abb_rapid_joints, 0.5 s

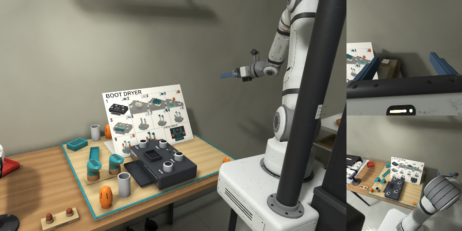R joints 32 16 124 106 53 45, 605 -138 337, 88 36 -32, 35 -93 -8, 110. Torso joints 528. Base. Camera -429 639 574, 85 -38 -35, -40 -92 3
MoveAbsJ [31.9,16.2,124.4,106.3,53.0,44.8], vmax, fine, tool0;
g_MoveTo 110.0;
Set_torso [528.1];
Set_base [0.0,0.0,0.0];

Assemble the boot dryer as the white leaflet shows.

MoveAbsJ [24.7,30.2,108.3,86.2,54.6,52.0], vmax, fine, tool0;
Set_base [-0.1,0.0,0.0];
